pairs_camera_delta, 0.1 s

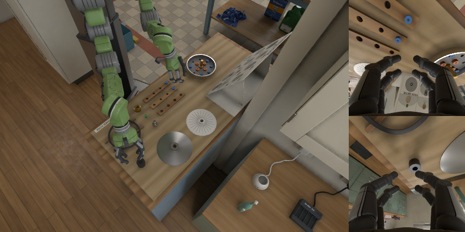R -177 168 884, 12 80 59, 95 -26 17, 36, tips 18 -26 146, 18 26 147, -18 26 147, -18 -26 147. L 30 -201 1099, 32 54 78, 27 -84 47, 25, tips 18 21 146, 18 -20 147, -18 -20 147, -18 20 146. Base. Camera 1835, 2 -49 -87

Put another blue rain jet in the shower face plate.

R: position x=+0 y=+0 z=+0 grip=-1 thumb thumb_x=+0 thumb_y=+0 thumb_z=+0 index index_x=+0 index_y=+0 index_z=+0 middle middle_x=+0 middle_y=+0 middle_z=+0 ring ring_x=+0 ring_y=+0 ring_z=+0 | L: position x=-18 y=+28 z=+10 rotation rx=-0.6 ry=+2.5 rz=+5.4 grip=+1 thumb thumb_x=+0 thumb_y=+0 thumb_z=+0 index index_x=+0 index_y=-1 index_z=+0 middle middle_x=+0 middle_y=+0 middle_z=+0 ring ring_x=+0 ring_y=+0 ring_z=+0 | base forward=+0 left=+0 turn_left=+0.0
